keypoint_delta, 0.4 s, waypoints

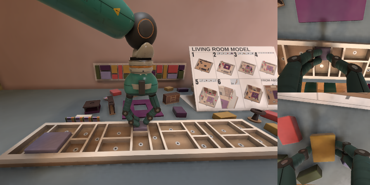R 619 204 303, 1 100 0, 98 -1 18, 52, tips 0 -36 145, 12 33 147, -12 33 147. L 7 181 256, 1 100 1, 100 -1 3, 10, tips 0 15 144, 12 -12 144, -12 -12 144. Base. Camera 231, 0 33 94, 100 0 0

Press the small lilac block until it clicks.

R500500501514500503485500498t500515496i500487498m500487498 L497513500493501499502501500t500498500i500499501m500499501 B500500500
